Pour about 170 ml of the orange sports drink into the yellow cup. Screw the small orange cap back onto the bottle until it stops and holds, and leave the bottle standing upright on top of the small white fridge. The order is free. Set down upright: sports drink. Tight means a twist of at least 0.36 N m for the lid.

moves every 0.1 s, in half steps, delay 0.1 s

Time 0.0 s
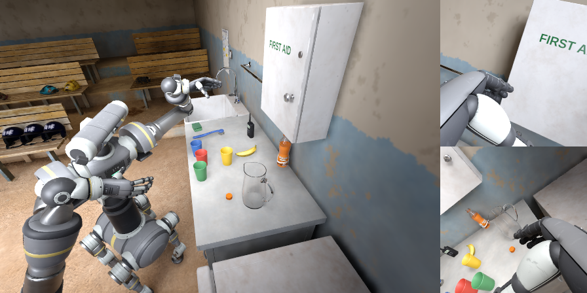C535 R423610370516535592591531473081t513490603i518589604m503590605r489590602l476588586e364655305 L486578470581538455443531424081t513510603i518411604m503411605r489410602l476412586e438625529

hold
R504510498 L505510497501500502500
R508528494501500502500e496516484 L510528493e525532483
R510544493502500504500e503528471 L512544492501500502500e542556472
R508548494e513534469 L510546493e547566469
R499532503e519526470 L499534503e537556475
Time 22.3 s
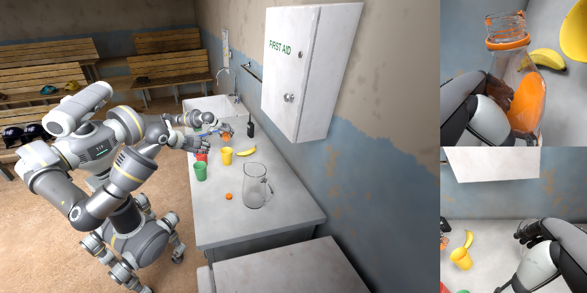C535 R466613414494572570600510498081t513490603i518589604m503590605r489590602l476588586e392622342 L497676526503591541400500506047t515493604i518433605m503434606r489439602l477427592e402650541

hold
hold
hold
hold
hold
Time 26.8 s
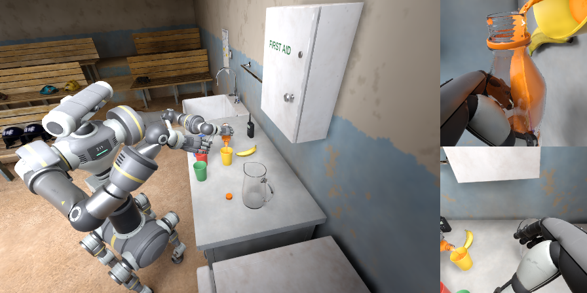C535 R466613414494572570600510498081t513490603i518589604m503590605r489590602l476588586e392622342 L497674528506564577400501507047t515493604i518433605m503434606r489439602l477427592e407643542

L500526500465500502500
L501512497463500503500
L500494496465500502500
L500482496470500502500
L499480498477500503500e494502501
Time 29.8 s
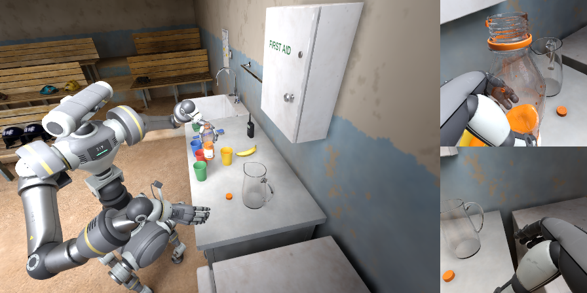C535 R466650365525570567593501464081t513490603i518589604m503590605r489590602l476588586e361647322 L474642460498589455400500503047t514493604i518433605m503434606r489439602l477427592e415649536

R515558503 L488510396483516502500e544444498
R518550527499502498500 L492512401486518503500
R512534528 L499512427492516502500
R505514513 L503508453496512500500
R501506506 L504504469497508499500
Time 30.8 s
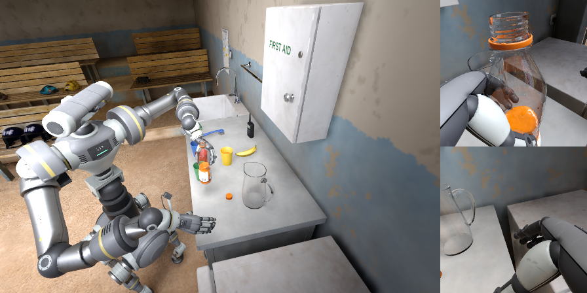C535 R470665367530570565591500459081t513490603i518589604m503590605r489590602l476588586e362655326 L471647426485582444403499524047t514493604i518433605m503434606r489439602l477427592e432603532

R501500502 L517526419498530501500e558408397
L520530407498534501500e561432382
L522532406498536501500e555438365
L523534408497536499500
L524540410499536498500e533452331
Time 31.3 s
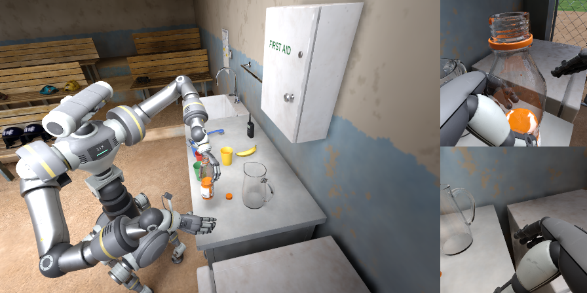C535 R470666368530570565591500459081t513490603i518589604m503590605r489590602l476588586e362655327 L475656403468581450415498552047t514493604i518433605m503434606r489439602l477427592e448577495

L521558422499530498500e532504365
L512576444500522500500e537552423
L507568474e533566472
L504550494
L502524499499500498500
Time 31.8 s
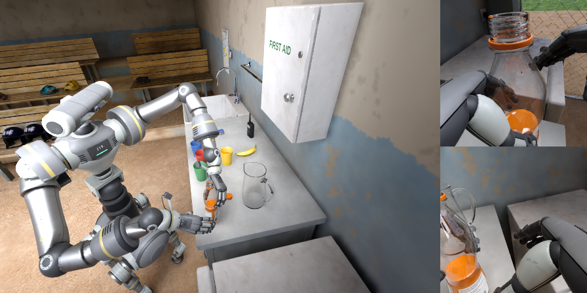C535 R470666368529570565591500459081t513490603i518589604m503590605r489590602l476588586e362656327 L478671388459581458427499568047t514493604i518433605m503434606r489439602l477427592e455583475

hold
hold
hold
hold
hold
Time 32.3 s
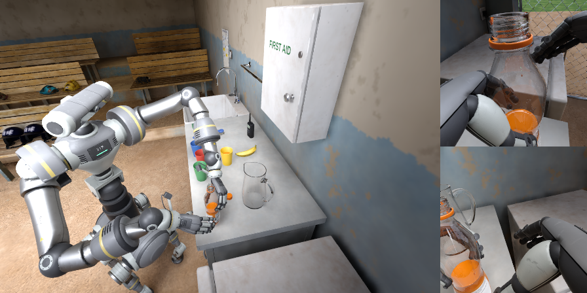C535 R470666368530570565591500459081t513490603i518589604m503590605r489590602l476588586e362656327 L478675388459581457427500569047t514493604i518433605m503434606r489439602l477427592e457587476

R501500502
hold
R502502499
hold
hold
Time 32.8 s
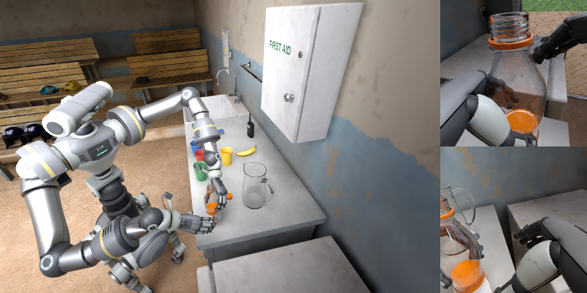C535 R470666368530570565591500459081t513490603i518589604m503590605r489590602l476588586e362656327 L478675388459581457427500568047t514493604i518433605m503434606r489439602l477427592e457587476

hold
L500500500498502501500
L500506500496506500500
L501510502496508497500
L501510502496506497500
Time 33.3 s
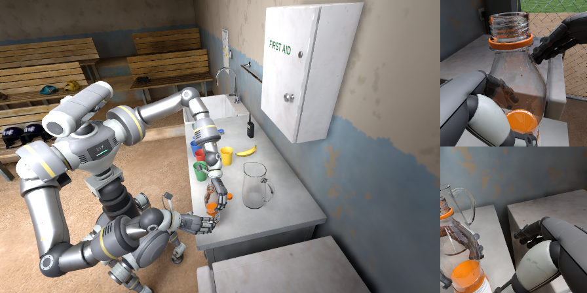C535 R470666368530570565591500459081t513490603i518589604m503590605r489590602l476588586e362656327 L478675388458580457429501570047t514493604i518433605m503434606r489439602l477427592e457588475

L500508500
L500510500
L500510500
L500510500
L500498500
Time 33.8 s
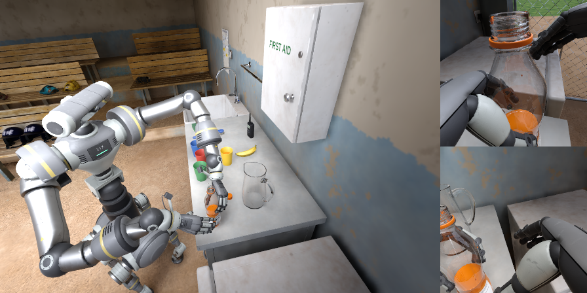C535 R470666368530570565591500459081t513490603i518589604m503590605r489590602l476588586e362656327 L479678388458580457430503572047t515493604i518433605m503434606r489439602l477427592e458591476

hold
hold
hold
hold
hold
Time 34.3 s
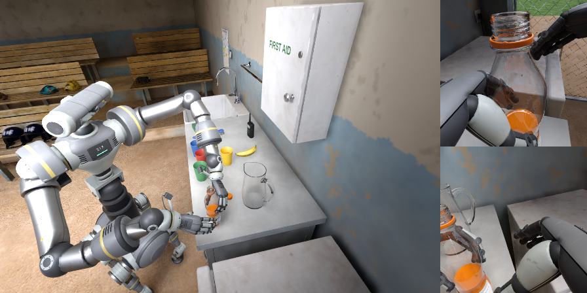C535 R470666368530570565591500459081t513490603i518589604m503590605r489590602l476588586e362656327 L479678388458580457430502572047t515493604i518433605m503434606r489439601l477427592e458591476

L500500500t501476497i500515498m500509498
Lt500490499i500506499m500504499r500501500
L499500503t500501500i499500500m500499500r500499500
Li500499500l500499500
L500500500i500499500m500499500r500499500
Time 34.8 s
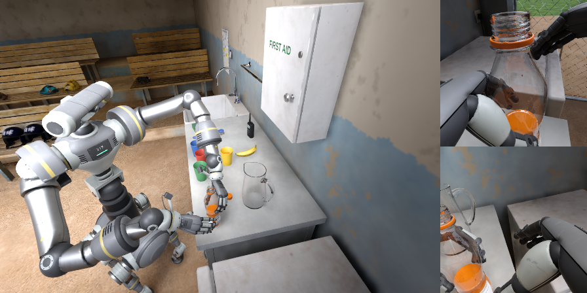C535 R470666368530570565591500459081t513490603i518589604m503590605r489590602l476588586e362656327 L478678388458580457430503572050t515495604i518432605m503433606r489439602l477427592e458591476

Lt500499500m500499500r500499500l500498500
Lt499500500i500498500m500498500r500497500l500498499
Lt499503500i500494500m500493500r500492500l500495498
Lt498505500i499490499m500490499r500485500l500491497
Lt497509499i499489499m500489499r500483500l500492497
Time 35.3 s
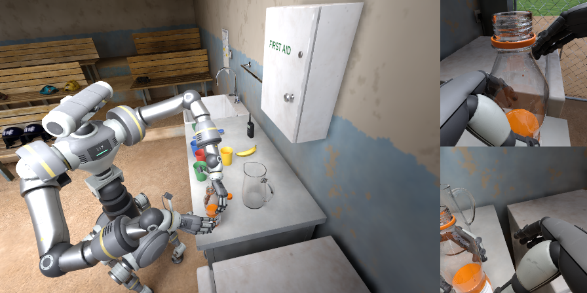C535 R470666368530570565591500459081t513490603i518589604m503590605r489590602l476588586e362656327 L478678388458580457430502572060t515499604i518426606m503427606r489433602l477424591e458591476

Lt497511499i500490500m500489500r500486500l500491496
Lt498512497i500493500m500490500r500490500l500493496
Lt499509497i500495500m500492500r500492500
Lt500505497i500496499r500494500
L501500502t500501499
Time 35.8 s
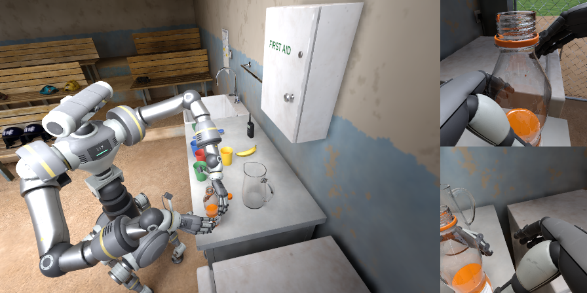C535 R470666368530570565591500459081t513490603i518589604m503590605r489590602l476588586e362656327 L478678388458580457430503572081t512514602i518413605m503412606r489413602l477414587e458591476

L511496512t502499500i500499500
L525490528t500497501
L539486545504500498500t501496502e491476509
L544486561508496494500t502496502
L535488565516490487500
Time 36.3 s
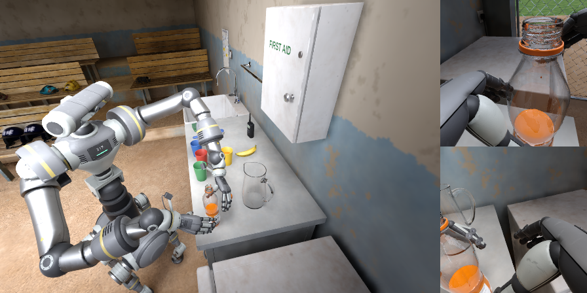C535 R470666368530570565591500459081t513490603i518589604m503590605r489590602l476588586e362656327 L483676394459581458430502572081t513513601i518411604m503411605r489410602l477414587e457588477

L517494561523488484500t501499501
L506498551527486482500l499498499
L501502547529484481500t498500500
L498506544529484481500
L495506543529486481500
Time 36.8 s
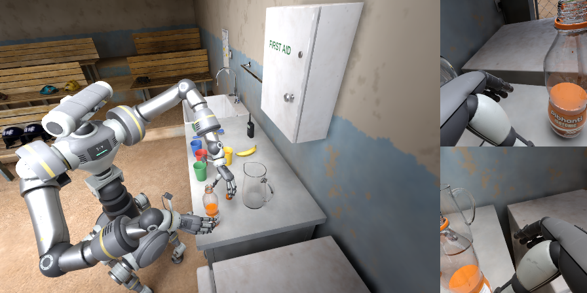C535 R470666368530570565591500459081t513490603i518589604m503590605r489590602l476588586e362656327 L489675409476593471422499563081t514511603i518411604m503411605r489410602l477413586e453580484

L496508540527484482500
L500510540527482482500
L502520539524480486500
L502528535522476486500
L506542529515472490500
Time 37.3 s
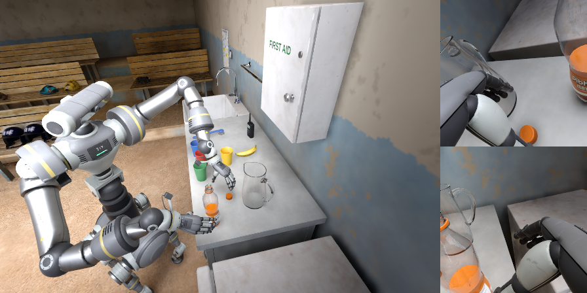C535 R470666368530570565591500459081t513490603i518589604m503590605r489590602l476588586e362656327 L489678421494600492413499550081t513511603i518411604m503411605r489410602l476412586e451579489

L511552517509468495500
L513550512504470498500
L509538504502478499500
L505520502
L502506499500496500500
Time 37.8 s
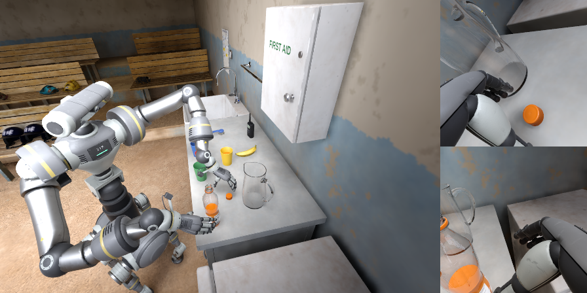C535 R470666368530570565591500459081t513490603i518589604m503590605r489590602l476588586e362656327 L491690426500600500403500526081t512511603i518411604m503411605r489410602l476412586e456588486

hold
L500500500
hold
hold
Li501500500m501500500r500513502l500504502
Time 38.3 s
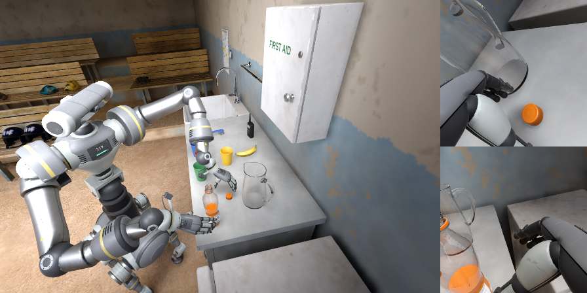C535 R470666368530570565591500459081t513490603i518589604m503590605r489590602l476588586e362655327 L492690426500600500403500524081t512511603i518411604m503411605r489410602l476412586e456589485

Li502500500r501539493l502523505
Lm502500500r502553469l505548493
Lr502539455l506549469
Lr502515463l504528461
Lr501502483l501506474
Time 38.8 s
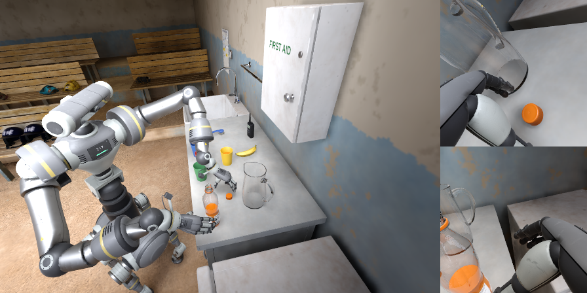C535 R470666368530570565591500459081t513490603i518589604m503590605r489590602l476588586e362656327 L492690426500600500403500524081t512511603i519411604m505411605r491465573l481461578e456589485

Lr500500495l499498491
Ll501500498
Ll500500498
hold
hold
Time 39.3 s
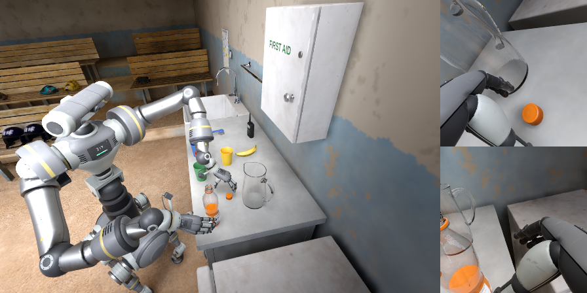C535 R470666368530570565591500459081t513490603i518589604m503590605r489590602l476588586e362656327 L492690426500600500403500524081t513511603i520411604m505411605r492467556l482467552e456589485

hold
Ll501500499
hold
hold
hold
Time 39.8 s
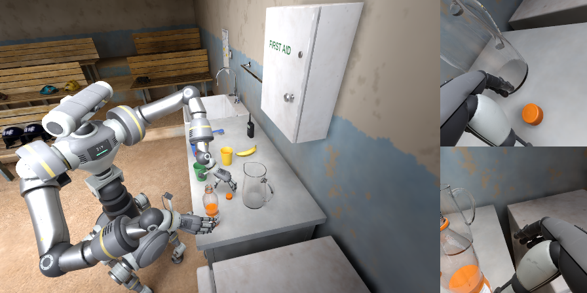C535 R470666368530570565591500459081t513490603i518589604m503590605r489590602l476588586e362656327 L492690426500600500403500524081t513511603i520411604m505411605r491467556l482467550e456589485

hold
hold
hold
hold
hold
